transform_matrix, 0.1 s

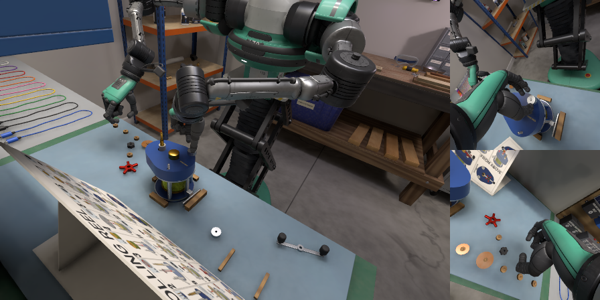R 483 -234 113, 0 0 -100, 100 -1 0, 18, tips 17 24 106, 17 70 108, 7 43 74, -10 41 66, -21 39 59. L 482 54 172, -2 -2 -100, 71 70 -3, 26, tips 15 -26 124, 24 -68 125, 6 -67 125, -10 -41 66, -21 -39 60. Base. Camera 857 358 525, -70 -38 -60, -56 82 12
right matrix: 0.007 1.000 0.002 0.483 1.000 -0.007 -0.004 -0.234 -0.004 0.002 -1.000 0.113; gripper: 0.018; thumb: 0.017 0.024 0.106; index: 0.017 0.070 0.108; middle: 0.007 0.043 0.074; ring: -0.010 0.041 0.066; little: -0.021 0.039 0.059
left matrix: -0.702 0.712 -0.025 0.482 0.712 0.702 -0.018 0.054 0.004 -0.031 -1.000 0.172; gripper: 0.026; thumb: 0.015 -0.026 0.124; index: 0.024 -0.068 0.125; middle: 0.006 -0.067 0.125; ring: -0.010 -0.041 0.066; little: -0.021 -0.039 0.060
base: 0.000 0.000 0.000

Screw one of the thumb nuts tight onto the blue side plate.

right thumb: 0.017 0.023 0.106; middle: 0.007 0.043 0.073; little: -0.022 0.039 0.059
left matrix: -0.815 0.579 -0.022 0.482 0.580 0.815 -0.022 0.054 0.005 -0.031 -1.000 0.171; middle: 0.006 -0.068 0.125; ring: -0.010 -0.041 0.067; little: -0.022 -0.039 0.059
